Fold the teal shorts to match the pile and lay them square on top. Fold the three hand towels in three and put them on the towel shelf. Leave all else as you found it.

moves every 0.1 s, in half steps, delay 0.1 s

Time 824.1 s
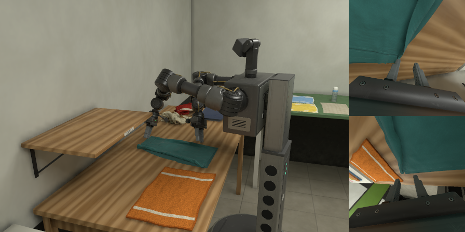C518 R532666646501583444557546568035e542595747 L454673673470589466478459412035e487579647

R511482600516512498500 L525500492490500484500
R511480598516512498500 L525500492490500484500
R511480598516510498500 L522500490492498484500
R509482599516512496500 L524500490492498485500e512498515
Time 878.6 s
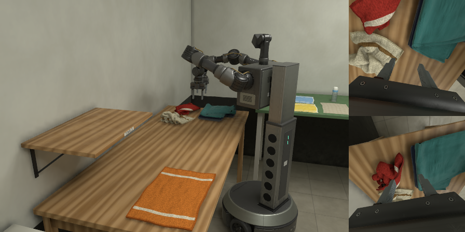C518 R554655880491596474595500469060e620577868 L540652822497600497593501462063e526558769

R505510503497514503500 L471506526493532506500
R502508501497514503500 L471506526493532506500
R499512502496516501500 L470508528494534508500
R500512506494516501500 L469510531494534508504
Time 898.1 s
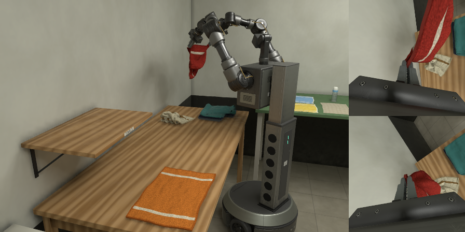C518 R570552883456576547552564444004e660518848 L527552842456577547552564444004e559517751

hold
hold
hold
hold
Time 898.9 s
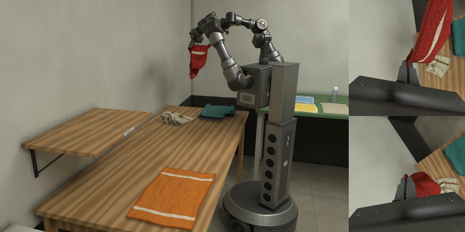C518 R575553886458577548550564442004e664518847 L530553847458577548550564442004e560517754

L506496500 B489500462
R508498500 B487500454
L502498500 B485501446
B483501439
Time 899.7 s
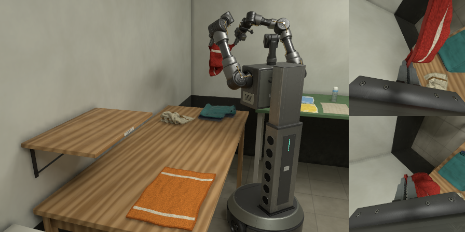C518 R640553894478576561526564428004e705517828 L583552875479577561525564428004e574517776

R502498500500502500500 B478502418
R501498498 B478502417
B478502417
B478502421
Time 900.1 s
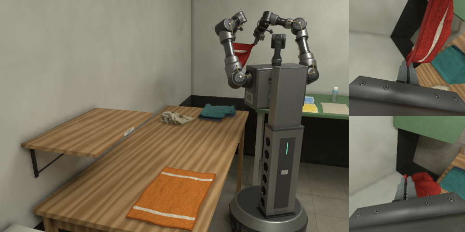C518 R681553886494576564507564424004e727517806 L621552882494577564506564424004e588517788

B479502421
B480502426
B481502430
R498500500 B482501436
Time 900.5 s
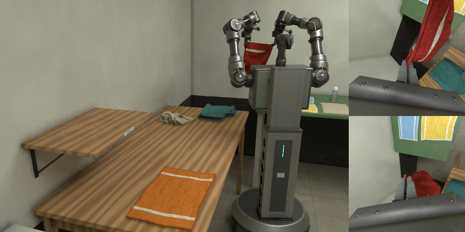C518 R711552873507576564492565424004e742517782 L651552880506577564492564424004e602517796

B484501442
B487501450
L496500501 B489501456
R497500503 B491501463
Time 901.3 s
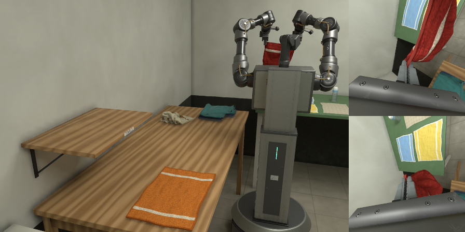C518 R739552853520576561476565427004e751517758 L682552872519577561476564427004e617517800

B488501506
B477501515
B467500527
L495492487 B458499539
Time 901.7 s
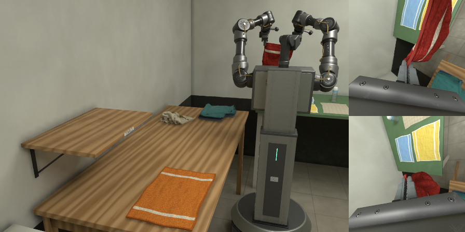C518 R735553848519577561477564427004e747518751 L677553865518577561477564427004e613517791

R492494492 B450498546
B444497549
L496500499 B438496552
B433495553
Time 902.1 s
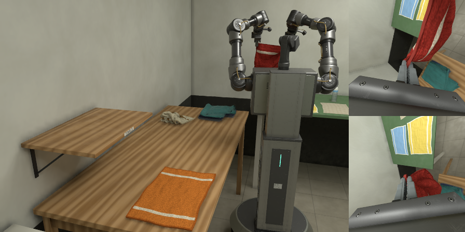C518 R710553832512577563486564425004e736518739 L651553843511577563486564425004e597517762

R502496493 B430495553
R500496494500498500500 B428495552
B429495550
B431495548
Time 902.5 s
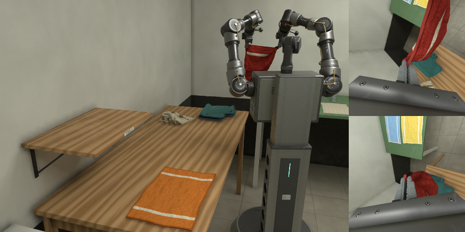C518 R685552808502576564498564424004e723518720 L625552809502576564497564424004e583517722

B433495545
R505502503 B438496541
B444496535
B450497530
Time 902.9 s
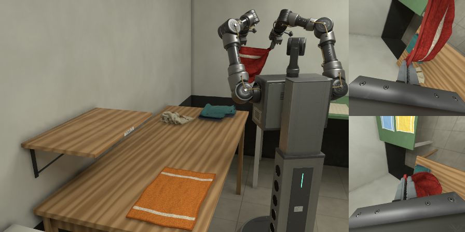C518 R664552781492576564509564424004e715518702 L604552774493576564508565424004e576517686

L503502503 B459497523
R504504507 B468498518
R504504507 L504504509 B478498512
L502502508 B488498504
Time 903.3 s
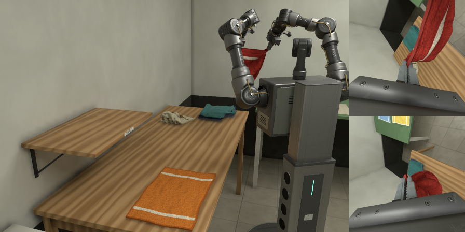C518 R658552770489576564513564425004e713518691 L599552760490576564512565425004e574517667

B497498503
B503498509
B506498520
B508498533
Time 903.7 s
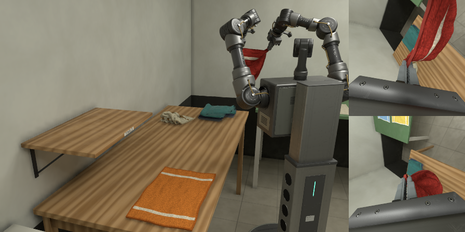C518 R656553771488577563514564425004e712518692 L597552760488577563513564424004e574517665

R493498498 L493500496 B510499542
R493498496 L493498496 B512499551
B515499558
L498500500 B517499566
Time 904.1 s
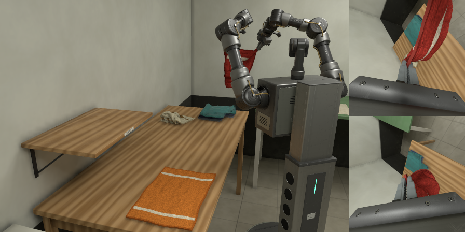C518 R635552773481577561523564427004e700518703 L577552755481577561522564427004e566517659

B519500575
R496500501 B520500582
B522500587
L495500495 B523501591
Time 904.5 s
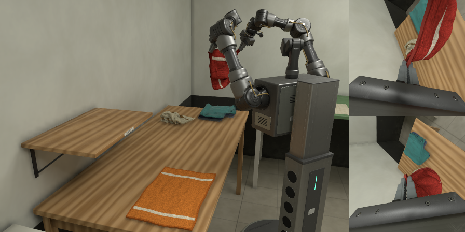C518 R596552773467577555539564434004e679518717 L545552743467577555538564434004e557517648

L497500497502498500500 B524501596
B525501599
R500500500 B525502599
B524502598
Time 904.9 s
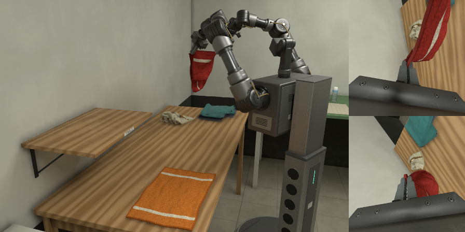C518 R561552765456577547552564444004e651518728 L518552724456576547552565444004e549517631

B523502595
B523502590
B522502585
L502498501 B521502579
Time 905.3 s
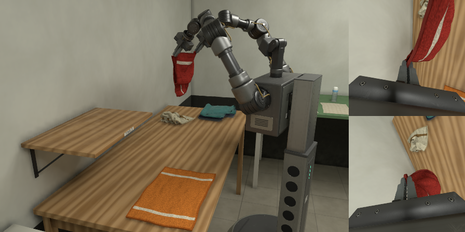C518 R526552746446577535564564458004e621518732 L493552696446576536564565458004e545517614

R502500501 B518502571
B516501562
L504498499500500500500 B514501553
B512501543
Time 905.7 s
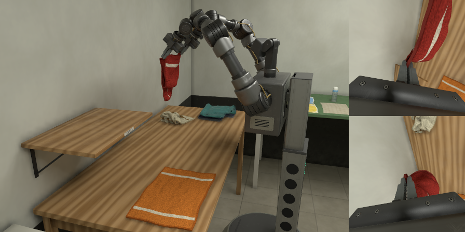C518 R503553728441577526570564469004e600518731 L479553673441576526570565470004e545517601

R505498503 L503498503 B509501534
B506501523
B504501511
R505500503 L505498503
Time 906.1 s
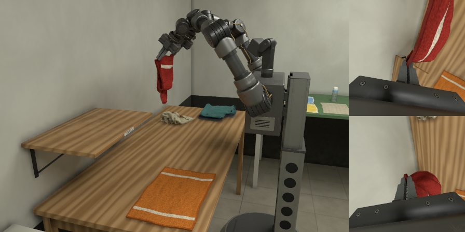C518 R495552719439577521572564475004e591518729 L475552662439576521572564475004e546517596

hold
hold
hold
hold
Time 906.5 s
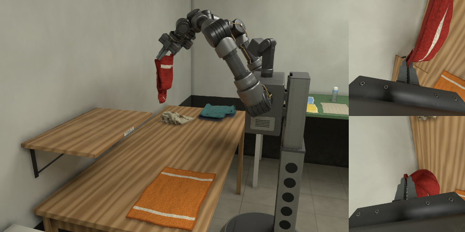C518 R496553720439577521572564474004e591518730 L476552663439576521572565475004e546517596

hold
hold
hold
B500500500
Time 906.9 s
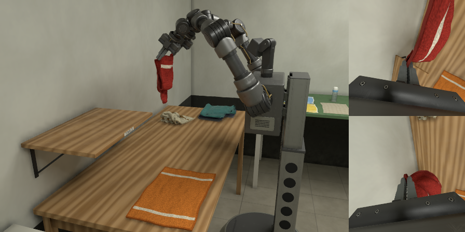C518 R496553720439577521572564474004e591518730 L475552663439576521572565474004e546517596

hold
hold
hold
hold
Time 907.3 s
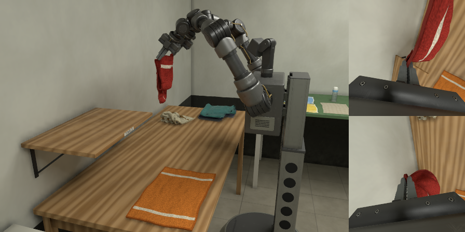C518 R496553720439577521572564474004e591518730 L475552663439576521572565474004e546517596

hold
hold
hold
hold
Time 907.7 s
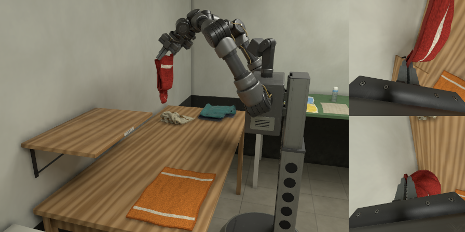C518 R496553720439577521572564474004e591518730 L475552663439576521572565474004e546517596

hold
hold
hold
hold
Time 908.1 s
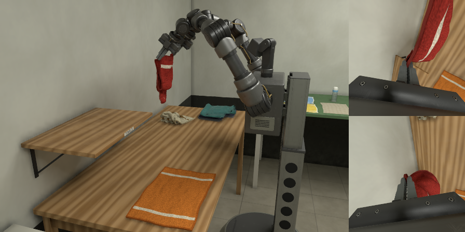C518 R496553720439577521572564474004e591518730 L475552663439576521572565474004e546517596

hold
hold
hold
R517516496500500498500e513494509 L517516496500500498500
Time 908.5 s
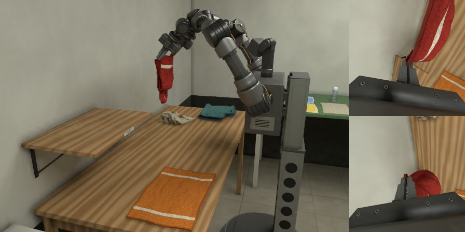C518 R496553720439577521572564474004e591518730 L475552663439576521572565474004e546517596

R535532491499500494500e525490518 L535532491499500494500
R545540491498500492500e527492526 L545540489498500492500e503496472
R547540490498500492500e519498528 L547540490498500492500e513492476
R545542491498500492500e516502529 L545542489498500492500e509494477
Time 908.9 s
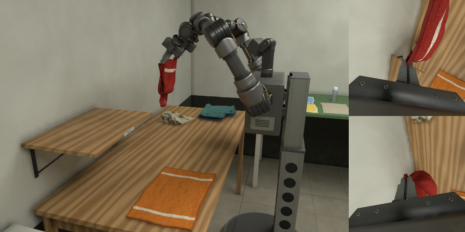C518 R505561718443579520575561473004e596516734 L484561661442579520575561474004e547516591

R543542491496500493500e513502528 L543542491498500492500
R541542490496500491500 L541542490496500493500
R542542487498498490500 L543544489496500491500
R543542489498500492500 L545542489498500490500
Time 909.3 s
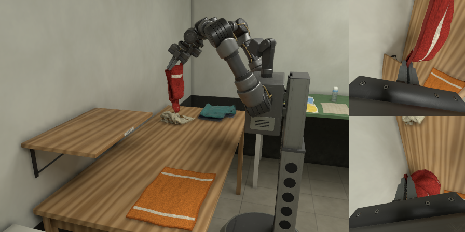C518 R512569716447582519578557472004e598517740 L492568660446582519577557473004e546516587

R543542491498500492500 L543542489498500492500
R543542491498500492500 L543540489498500492500
R543542489498500490500 L543542489498500492500
R543542489496500491500 L543542491498500492500
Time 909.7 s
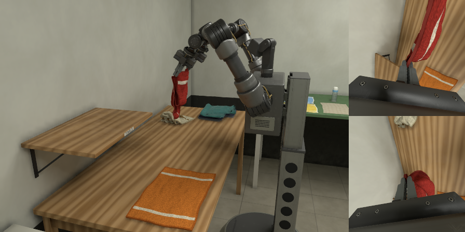C518 R521577714451585518580553472004e599518744 L501577657450585518580553472004e545517584

R543540489496500493500 L543542489496500493500e498502492
R545542489498500492500 L545542489496500491500e499500494
R545540491498500492500e507502513 L545540491498500490500e497502495
R545540489498500490500e505504513 L543540489498500492500
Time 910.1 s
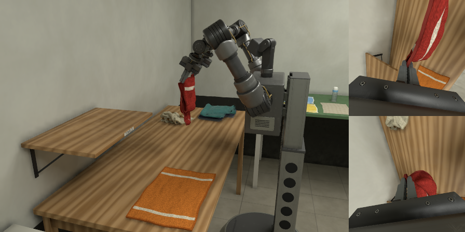C518 R529585712455588516582548471004e600519748 L509585655455588516583548471004e544518583

R543542489496500491500e503506514 L543542489498502492500
R541542490496500493500 L543540489498502492500
R539538490498500492500 L539540490498500492500
R528524495 L525524494
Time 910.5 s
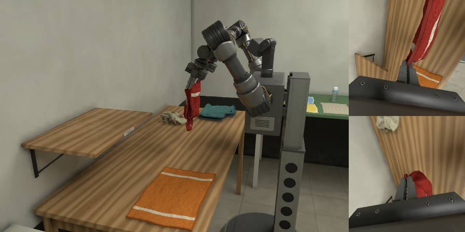C518 R538594710459590515585543470004e601520750 L518594653459590515585544470003e542519582

hold
L502500500500500498500
hold
hold
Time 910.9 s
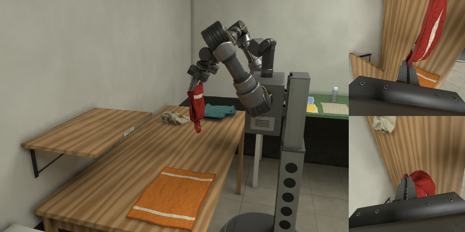C518 R539595710460591515585542470004e600520750 L519595653460591515585542470003e542519582

R500500500
hold
R498502499 L498500500
L498502500
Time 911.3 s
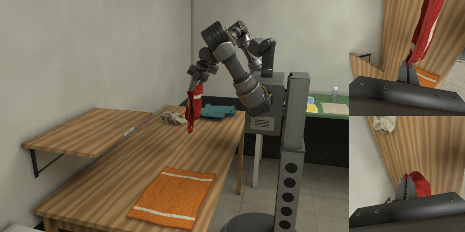C518 R539595709460591515585542470004e600520750 L519595653460591515585542470003e542519582

hold
hold
hold
hold
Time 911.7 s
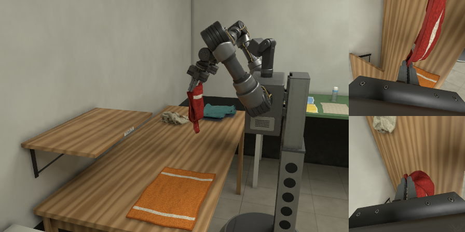C518 R539595709460591515585542470004e600520750 L519595653460591515585542470003e542519582

hold
hold
hold
hold
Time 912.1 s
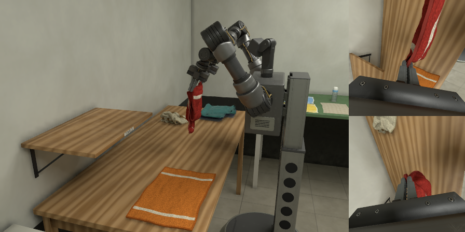C518 R539595709460591515585542470004e600520750 L519595653460591515585542470003e542519582

hold
hold
hold
hold
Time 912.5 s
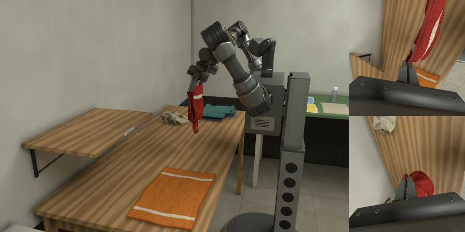C518 R539595709460591515585542470004e600520750 L519595653460591515585542470003e542519582

hold
hold
hold
hold
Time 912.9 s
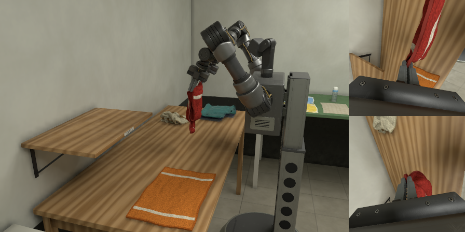C518 R539595709460591515585542470004e600520750 L519595653460591515585542470003e542519582

hold
hold
hold
hold
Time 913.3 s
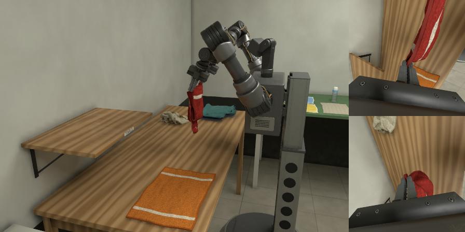C518 R539595709460591515585542470004e600520750 L519595653460591515585542470003e542519582

R496478491500500502500 L498506500509504496500
R490458484503500503500 L498514500519510493500
R486446479505500503500 L495518497525512492500
R486446477507500502500 L495518495527512491500
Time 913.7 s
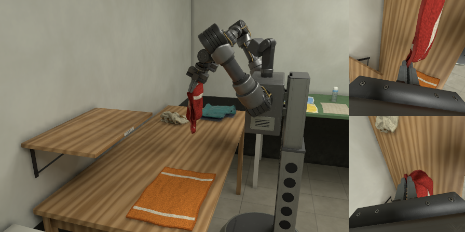C518 R537587707458589516584545470004e601518746 L518598653465589528585543470003e537524574

R487446481507502504500e517474454 L496518499528512489500
R488448485505502505500e525472450 L499516502526512489500
R488448485505500505500e532470447 L497516503527512491500
R487448483505500505500e526476448 L497516503527512491500
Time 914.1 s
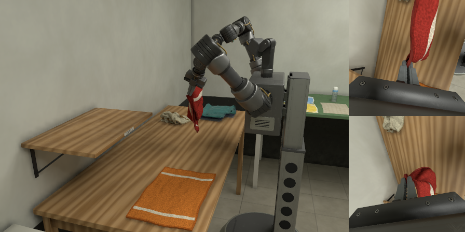C518 R535578703456588520583548472004e606512736 L517601654474585545586542471003e529535561

R487454483508502508500 L498514507526512489500
R487460481509502510500 L500514515525512485500
R487464483509502510500 L501512520525512483500
R488464485507504511500 L502512524525512485500
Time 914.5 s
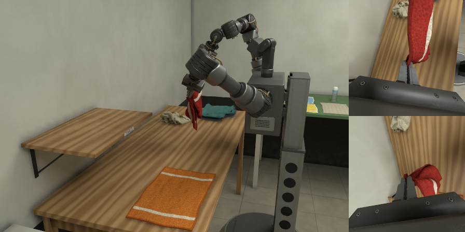C518 R532569699452584526580554473004e609509727 L517604656486577562587539471003e523548551

R488462485507504511500 L502512524525512485500e480556470
R487462483509502512500 L502512522525512485500
R487462483509502512500 L501512520525512485500
R489466482507502511500 L501512520525512485500
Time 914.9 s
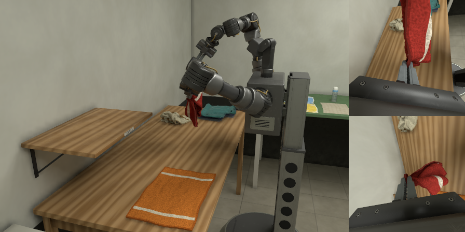C518 R529561696445577532574562475004e611508719 L518607661500565576589535470003e519560546

R493478489504502507500 L505514528522510488500
L511520536520508491500
L516524546519506493500
L518524545517506494500
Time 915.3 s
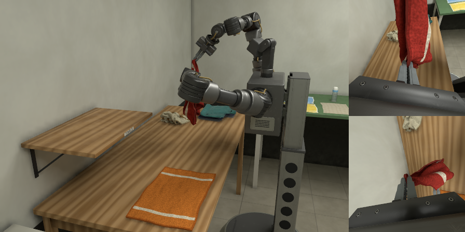C518 R528559695444576533572564475004e611507716 L519611667508554584589534470003e514570546

R500500500 L515522542517506494500
L514522538517506496500
L508514525512504497500
L504506509
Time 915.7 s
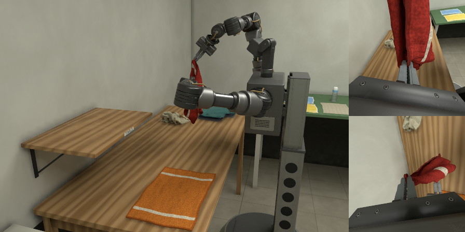C518 R528559695444576533573564475004e611507716 L522615675512545588589534470003e510578551

hold
L502500500500500500513
hold
L500500500
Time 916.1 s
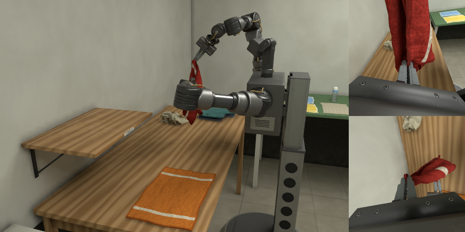C518 R528559695444576533573564475004e611507716 L522615675513545589589534470017e510578551

hold
L502498500500500500517
hold
hold
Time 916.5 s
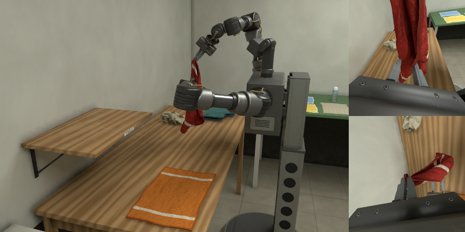C518 R528559695444576533573564475004e611507716 L522615675513545589589534470033e510578550

L500500500
L500500500500500500517
hold
L500500502
